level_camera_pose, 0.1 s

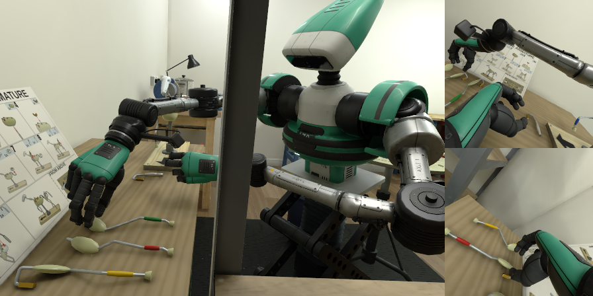R -218 269 465, -26 96 -13, -12 -17 -98, 34, tips 15 23 125, 24 71 125, 6 71 125, -10 40 66, -21 39 59. L -101 244 725, -58 31 76, 82 22 53, 22, tips 15 -28 124, 24 -65 126, 6 -65 125, -10 -40 66, -21 -39 60. Base. Camera 1190, 2 26 96, 100 -7 0
R445567366474596487488483402034t500500500i500500500m500500500r500500500l500500500 L475561431442531576582522553022t500500500i500500500m500500500r500500500l500500500 B500500500

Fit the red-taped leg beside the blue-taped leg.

R445570366475596486489482402034t500500499m500500499r500500499 L473562435453526584588514545022r500500499
